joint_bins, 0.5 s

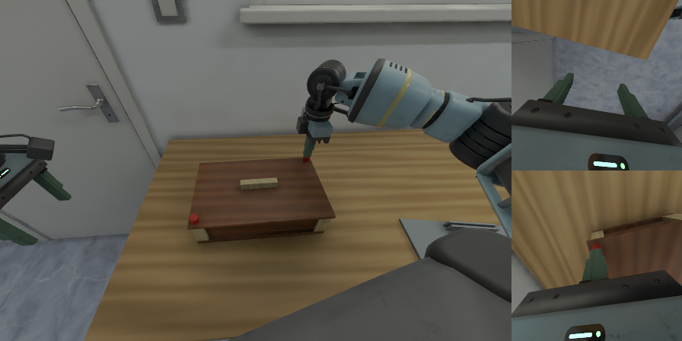R joints 115 50 -84 91 -91 95 -36, 549 -308 129, 1 0 -100, -97 23 -1, 0. L joints 149 52 -118 108 -71 84 126, 473 284 192, -1 0 -100, -97 23 1, 81. Torso joints 418. Base. Head -18 45. Camera 182 -24 488, 67 -22 -71, -31 -95 0

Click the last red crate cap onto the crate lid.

134 129 131 131 132 136 130 0 129 130 128 130 128 128 129 188 128 128 128 128 128 128
